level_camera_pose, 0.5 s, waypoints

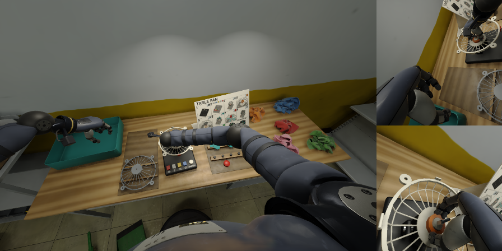R -80 682 428, 2 100 1, 26 -2 97, 34, tips 15 23 124, 24 71 125, 6 72 125, -10 40 58, -21 40 53. L -392 481 331, -7 100 5, -58 0 -82, 26, tips 15 -19 124, 15 -76 125, 6 -44 74, -10 -40 66, -21 -39 60. Camera 785, 0 77 64, 100 0 0
R480670357502600501526498597034t500500500i500500500m500500500r500500500l500500500 L402620333493600505442500418026t500500500i500500500m500500500r500500500l500500500

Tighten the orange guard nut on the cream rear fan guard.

R480670357501600501516499599037t500497500i500503500m500502500
